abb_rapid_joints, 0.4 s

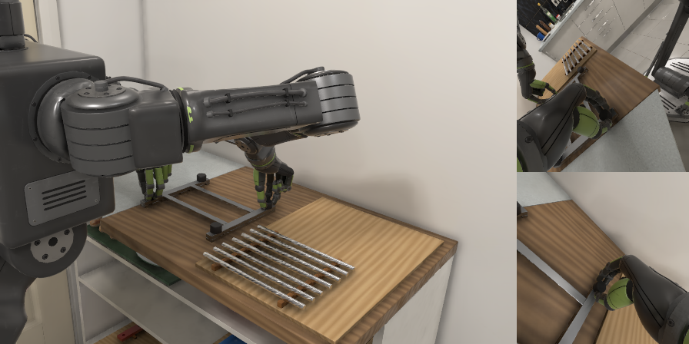R joints 94 28 -117 97 50 -52 82, 545 -80 32, -1 -1 -100, 99 17 -1, 18, tips 15 31 124, 24 64 125, 6 65 125, -10 40 63, -21 39 57. L joints 90 55 -112 108 119 -47 -66, 380 156 33, 0 -1 -100, 19 98 -1, 18, tips 16 -31 124, 24 -64 125, 6 -65 125, -10 -40 65, -21 -39 58. Torso joints 404. Base. Camera -285 -731 524, 72 59 -37, 65 -76 4
T_ROB_R: MoveAbsJ [94.4,27.6,-117.4,97.5,49.7,-51.7,81.7], vmax, fine, tool0;
T_ROB_R: g_MoveTo 18.1;
T_ROB_R: Set_thumb [14.6,31.4,124.2];
T_ROB_R: Set_index [24.0,64.5,125.2];
T_ROB_R: Set_middle [5.8,64.6,124.8];
T_ROB_R: Set_ring [-9.8,39.7,62.8];
T_ROB_R: Set_little [-21.1,39.1,56.5];
T_ROB_L: MoveAbsJ [89.8,54.8,-111.7,108.2,119.0,-47.5,-65.9], vmax, fine, tool0;
T_ROB_L: g_MoveTo 18.2;
T_ROB_L: Set_thumb [15.5,-31.4,123.9];
T_ROB_L: Set_index [23.8,-63.7,125.4];
T_ROB_L: Set_middle [5.9,-65.5,125.3];
T_ROB_L: Set_ring [-10.0,-40.4,65.0];
T_ROB_L: Set_little [-21.2,-38.9,58.4];
Set_torso [404.1];
Set_base [0.0,0.0,0.0];

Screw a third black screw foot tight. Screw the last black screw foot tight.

T_ROB_R: MoveAbsJ [90.7,15.8,-112.4,89.0,55.1,-81.0,114.9], vmax, fine, tool0;
T_ROB_R: g_MoveTo 1.7;
T_ROB_R: Set_thumb [17.4,51.4,117.2];
T_ROB_R: Set_index [22.0,53.3,122.4];
T_ROB_R: Set_middle [5.8,55.6,121.8];
T_ROB_R: Set_ring [-9.7,39.7,58.9];
T_ROB_R: Set_little [-20.8,39.4,53.7];
T_ROB_L: MoveAbsJ [86.8,41.9,-106.8,94.1,124.5,-74.8,-100.8], vmax, fine, tool0;
T_ROB_L: g_MoveTo 1.6;
T_ROB_L: Set_thumb [16.2,-49.0,117.6];
T_ROB_L: Set_index [22.0,-52.3,121.8];
T_ROB_L: Set_middle [5.4,-55.2,121.3];
T_ROB_L: Set_ring [-9.9,-40.4,60.7];
T_ROB_L: Set_little [-20.2,-40.0,54.2];
Set_torso [405.9];
Set_base [0.1,0.0,0.0];
